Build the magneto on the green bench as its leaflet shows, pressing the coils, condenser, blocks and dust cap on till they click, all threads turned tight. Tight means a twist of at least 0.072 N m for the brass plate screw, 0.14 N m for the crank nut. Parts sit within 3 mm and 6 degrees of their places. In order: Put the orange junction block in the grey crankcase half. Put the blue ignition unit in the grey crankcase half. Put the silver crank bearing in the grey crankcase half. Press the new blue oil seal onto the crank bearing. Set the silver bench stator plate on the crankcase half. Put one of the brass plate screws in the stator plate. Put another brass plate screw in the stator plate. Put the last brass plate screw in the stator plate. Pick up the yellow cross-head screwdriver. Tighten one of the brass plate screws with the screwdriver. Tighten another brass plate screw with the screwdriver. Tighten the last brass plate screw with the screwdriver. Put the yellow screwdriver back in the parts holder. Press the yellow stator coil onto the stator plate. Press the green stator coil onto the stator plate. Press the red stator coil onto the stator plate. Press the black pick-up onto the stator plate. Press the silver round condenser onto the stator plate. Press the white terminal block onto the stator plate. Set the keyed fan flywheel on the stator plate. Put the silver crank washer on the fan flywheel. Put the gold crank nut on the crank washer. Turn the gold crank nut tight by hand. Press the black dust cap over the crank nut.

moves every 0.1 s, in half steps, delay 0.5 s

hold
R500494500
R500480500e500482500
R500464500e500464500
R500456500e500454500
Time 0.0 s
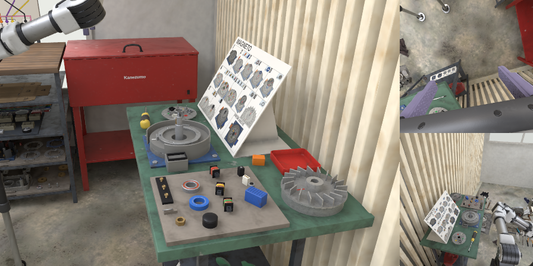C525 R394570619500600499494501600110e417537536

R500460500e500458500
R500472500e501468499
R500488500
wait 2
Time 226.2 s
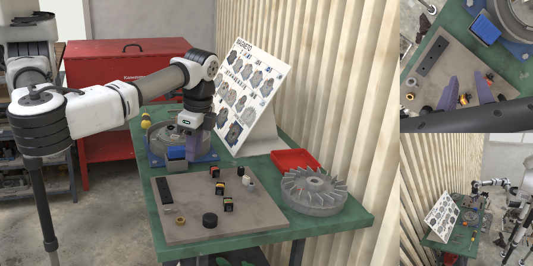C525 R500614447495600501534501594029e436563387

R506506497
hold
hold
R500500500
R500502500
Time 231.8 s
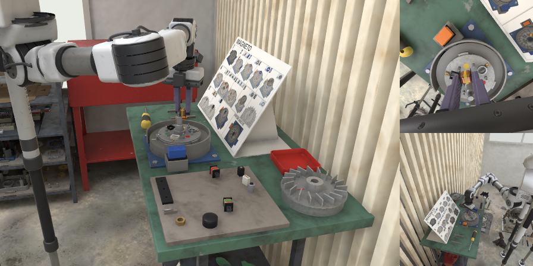C525 R488608507500600500596500472021e473545418

R499518501
R499518501
R500512500
R500510500
R500510500
R500510500
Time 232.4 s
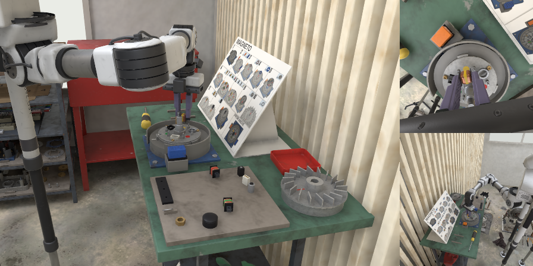C525 R488611507500600500596500472021e473546418

R500510500
R500508500
R500508500
hold
hold
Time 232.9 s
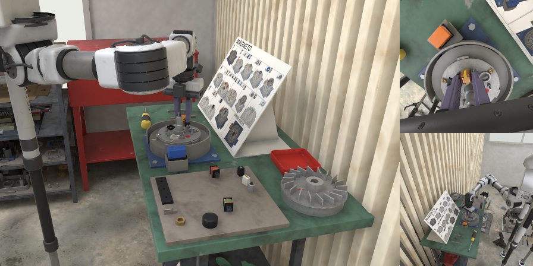C525 R488614507500600500596500472021e473548418

R500510500499500501500e504514504
R500516500e503512500
R500524500500500500500e501514499
R500530500
hold
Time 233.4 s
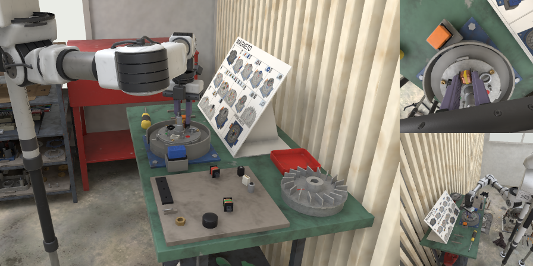C525 R488615507500600500596500472021e473548418

hold
R499520499
R499510499
R499504499
R499500499
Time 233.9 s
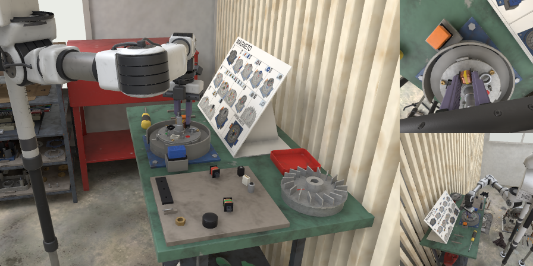C525 R488615507500600499596500472021e474549419

R500498500
R500496500
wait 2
R499496499500500500510
R499496499500500500507
hold
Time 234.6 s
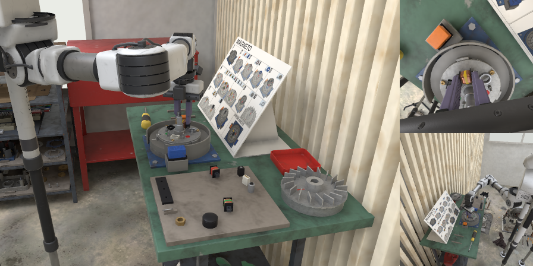C525 R488615507500600499596500472021e474549419

hold
hold
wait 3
R499474501
R500448500
R505430490500506500500
